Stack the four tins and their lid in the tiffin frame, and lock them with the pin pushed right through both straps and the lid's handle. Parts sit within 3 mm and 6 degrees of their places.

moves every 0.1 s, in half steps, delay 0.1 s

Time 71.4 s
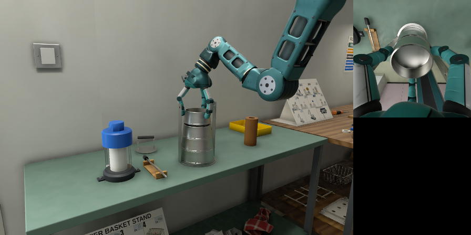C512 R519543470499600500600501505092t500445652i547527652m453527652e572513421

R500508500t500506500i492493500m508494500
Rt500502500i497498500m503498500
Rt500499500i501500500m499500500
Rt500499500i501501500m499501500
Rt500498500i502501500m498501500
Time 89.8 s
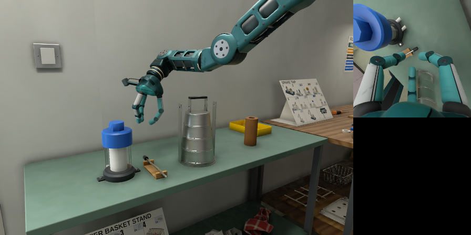C512 R470548463480597489553520583035t500475652i522513652m477513652e540488440

hold
hold
R500508500e500506500
R500522500e500520500
R501538499e500536500
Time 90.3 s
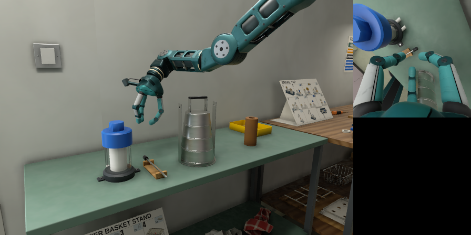C512 R470548463480597489553520583035t500475652i522513652m477513652e540488440

R500550500e499540501
R500554500e499540501
R499546501e499540501
R500540500e500542500
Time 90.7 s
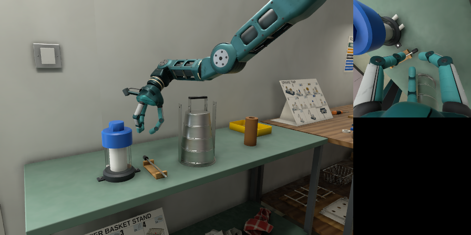C512 R470559463480597489553520583035t500475652i522513652m477513652e540498440

R500538500e500542500
R501540499e500542500
R500540500e500540500
R500540500e500540500
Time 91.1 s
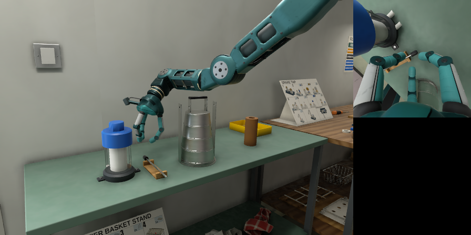C512 R470567463480597489553520583035t500475652i522513652m477513652e540506440

R500538500e500540500
R500534500e500542500
R501526499e501540499
Re504532496
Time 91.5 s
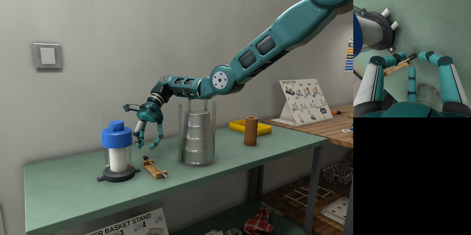C512 R469571463478597491552519583035t500475652i522513652m477513652e539511440

R493510507499500499500
R496508504
hold
hold
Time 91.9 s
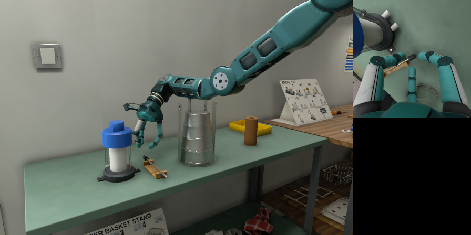C512 R469571463478597491552519583035t500475652i522513652m477513652e539512440

hold
R496498504500500500500
R496492504
R496486504
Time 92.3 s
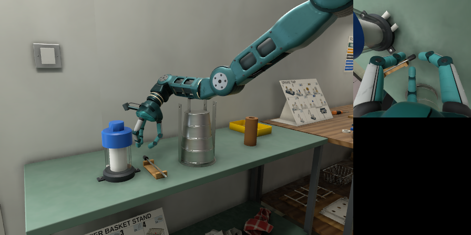C512 R468570464478597491552519583035t500475652i522513652m477513652e539512440

R500486500
hold
hold
hold
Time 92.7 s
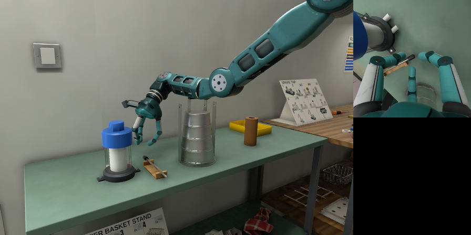C512 R468568464478597491552519583035t500475652i522513652m477513652e540513440

hold
R499482501
R500462500
R501456499501498501500
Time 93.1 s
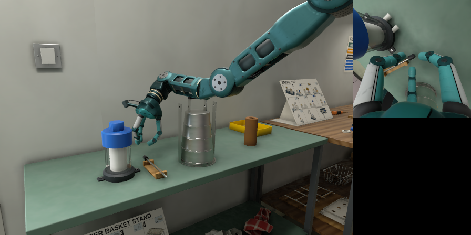C512 R468567464478597491552519583035t500475652i522513652m477513652e540513440

R501468499503496503500
R500482500508488506500
R499494501514482509500
R497500503519476512500
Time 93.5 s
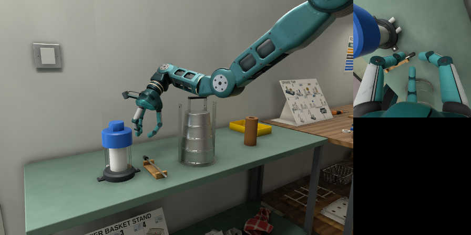C512 R468560464476597493549518586035t500475652i522513652m477513652e540513440

R499502501522472513500
R499502501523470514500
R499502501522470513500
R497502503523470511500
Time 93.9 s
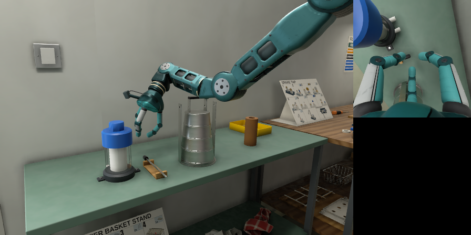C512 R468560465468595502530508595035t500475652i522513652m477513652e541516437

R497502503525470510500
R497504503526472509500
R497502503526472509500
R497500503526472509500
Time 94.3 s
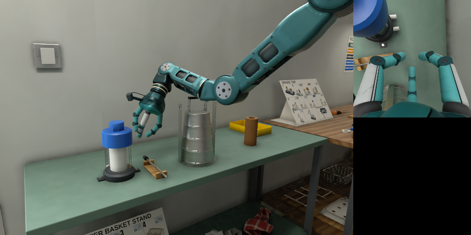C512 R467561466459591511510493599035t500475652i522513652m477513652e542518435

R497500503528472507500
R496500504528472504500
R493500504528472504500
R494500503527472503500
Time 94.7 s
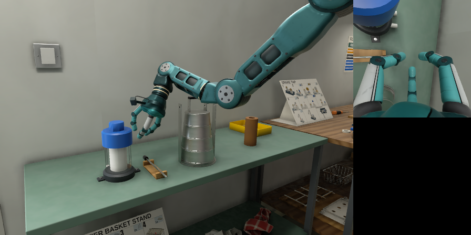C512 R466560467452585519491473596035t500475652i522513652m477513652e543520432

R496500504528472502500
R494496505528472502500
R493496504530474500500
R493494504530474500500
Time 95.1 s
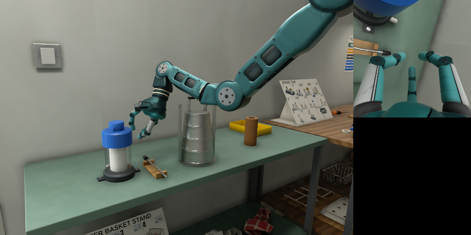C512 R464560468445579526471453583035t500475652i522513652m477513652e542522429

R491494505530474497500
R491492505529472496500
R488490505529472496500
R488490505529474493500
